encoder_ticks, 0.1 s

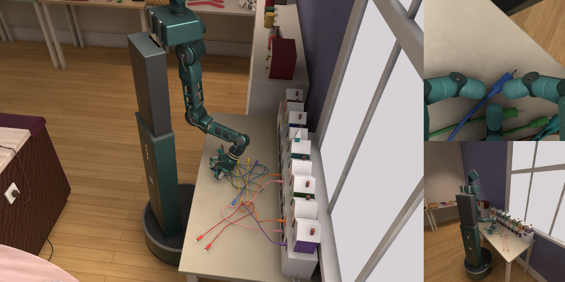R joints 61 -2 91 -34 -99 -132, 116 -189 13, -27 49 -83, 57 78 28, 21, tips 0 -19 137, 16 9 136, -16 9 136. Torso joints 744. Base. Camera -496 -1215 1309, 37 64 -67, 88 -48 2
2741,2025,3078,1660,926,546,21,0,-19,137,16,9,136,-16,9,136,744,0,0,2048

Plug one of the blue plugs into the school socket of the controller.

2741,2017,3077,1661,934,553,21,0,-19,137,16,9,137,-17,10,136,744,0,0,2048
